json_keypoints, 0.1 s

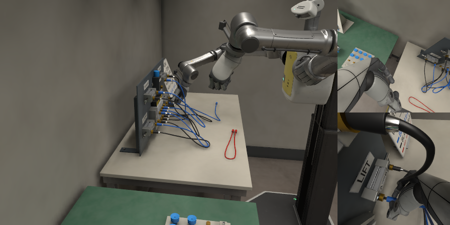R 756 -190 112, 49 50 -71, 1 -82 -57, 1, tips 18 38 122, 19 61 123, 7 49 67, -11 46 59. L 458 503 463, -12 -74 -66, -60 -48 64, 12, tips 16 -31 122, 18 -71 124, 7 -47 80, -11 -43 71. Base. Camera 471 1555 759, 16 -91 -37, -99 -17 0
{"right": {"points": [697.1, -249.8, 196.8, 756.3, -180.9, 117.7, 756.5, -198.1, 105.6], "thumb": [17.6, 37.9, 122.0], "index": [19.0, 61.3, 123.0], "middle": [7.1, 48.9, 67.4], "ring": [-10.9, 46.4, 59.5]}, "left": {"points": [472.9, 591.4, 543.1, 448.6, 495.4, 473.5, 467.5, 510.5, 453.2], "thumb": [16.4, -30.8, 122.2], "index": [17.7, -70.6, 123.8], "middle": [6.6, -46.6, 79.8], "ring": [-10.7, -43.4, 71.2]}, "base": [0.0, 0.0, 0.000]}

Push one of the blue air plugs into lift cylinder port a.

{"right": {"points": [698.8, -249.2, 195.8, 758.1, -180.6, 116.5, 758.2, -197.0, 105.0], "thumb": [19.1, 55.4, 115.5], "index": [22.5, 45.4, 114.6], "middle": [7.1, 48.9, 67.5], "ring": [-10.9, 46.4, 60.5]}, "left": {"points": [473.4, 591.4, 542.9, 448.9, 495.4, 473.4, 467.9, 510.6, 452.9], "thumb": [16.7, -30.8, 122.3], "index": [17.5, -70.2, 123.7], "middle": [6.2, -47.1, 79.4], "ring": [-10.7, -43.4, 71.3]}, "base": [0.1, 0.0, 0.000]}
